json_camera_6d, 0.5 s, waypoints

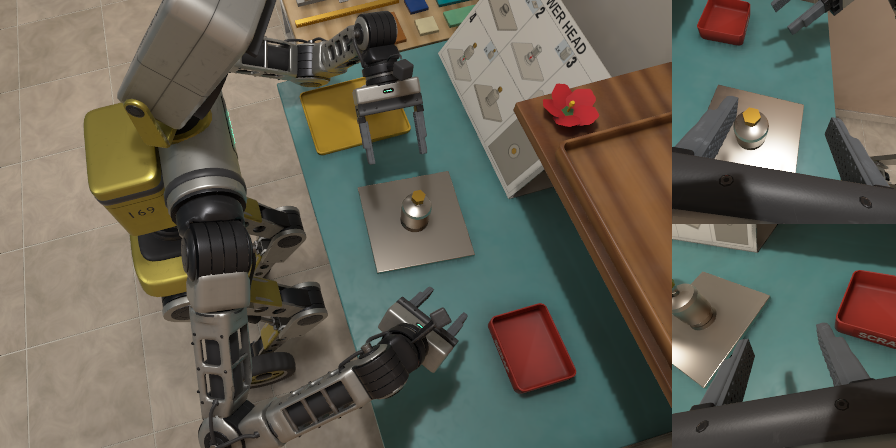R 182 141 932, 57 -32 76, 75 58 -32, 60. L 107 -127 972, 19 96 18, -98 20 -4, 83. Base. Camera 1034, -5 -44 -90
{"right": {"position": [0.182, 0.141, 0.932], "rotation": [0.335, -0.751, -0.569, 0.750, 0.578, -0.320], "gripper": 0.060}, "left": {"position": [0.107, -0.127, 0.972], "rotation": [0.077, 0.168, -0.983, -0.978, 0.204, -0.042], "gripper": 0.083}, "base": [0.000, 0.000, 0.000]}

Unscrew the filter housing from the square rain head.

{"right": {"position": [0.139, 0.093, 0.994], "rotation": [0.231, -0.821, -0.521, 0.882, 0.403, -0.244], "gripper": 0.016}, "left": {"position": [0.127, -0.091, 0.999], "rotation": [-0.125, 0.736, -0.665, -0.987, -0.026, 0.157], "gripper": 0.083}, "base": [0.000, 0.000, 0.000]}
